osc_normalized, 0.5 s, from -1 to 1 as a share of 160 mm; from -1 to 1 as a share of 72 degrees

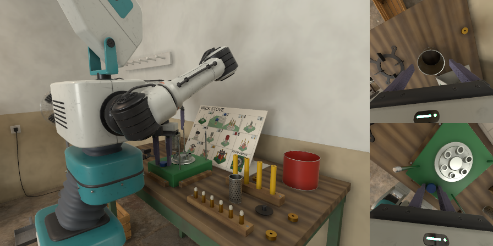R 291 28 75, 0 0 -100, 55 -84 0, 40. L 568 335 126, 0 0 -100, 97 -26 0, 118. Base. Camera -178 -694 398, 62 76 -18, 77 -64 -3

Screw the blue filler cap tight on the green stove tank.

[0.003, -0.003, 0.001, 0.000, -0.004, 0.764, 0.38, 0.000, 0.000, 0.000, 0.000, 0.000, 0.000, -0.84, 0.000, 0.000, 0.000]
